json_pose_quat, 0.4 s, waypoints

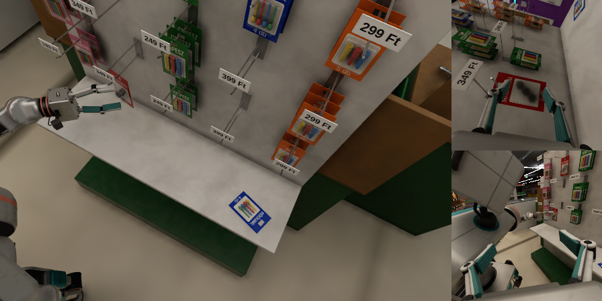R 453 -109 416, -27 95 -18, 95 29 11, 144. L 539 608 224, 100 -2 -1, -1 -2 -100, 83. Camera 600 -57 1057, 25 41 -88, 94 -30 12
{"right": {"position": [0.453, -0.109, 0.416], "rotation": [0.487, -0.430, -0.638, -0.414], "gripper": 0.144}, "left": {"position": [0.539, 0.608, 0.224], "rotation": [0.488, -0.502, 0.503, -0.507], "gripper": 0.083}}

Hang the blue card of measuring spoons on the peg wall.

{"left": {"position": [0.441, 0.571, 0.226]}}
